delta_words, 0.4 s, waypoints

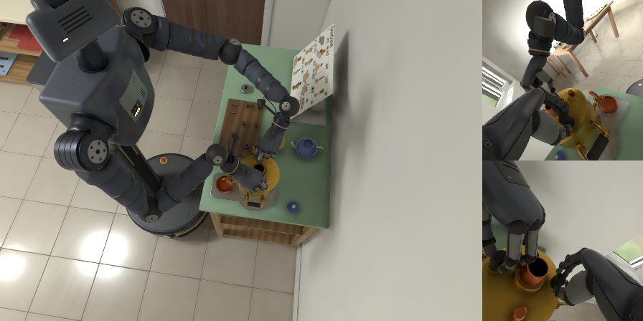R 70 1056 368, 19 98 -8, 90 -21 -39, 21, tips 15 28 124, 24 65 125, 6 64 125, -10 43 56, -22 42 51. L 94 1057 488, -11 98 -17, 53 21 82, 21, tips 15 -29 124, 24 -65 126, 7 -65 125, -10 -43 56, -22 -42 51. Base. Camera 1313, 1 92 40, 100 -1 0

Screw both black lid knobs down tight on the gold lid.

R left 1 down 1 ccw 22 open 7t500497500i500504500m500503500r500500500l501499501 L left 1 down 1 away 2 ccw 22 open 7t500503500i500497500m500497500r500501500l500500500
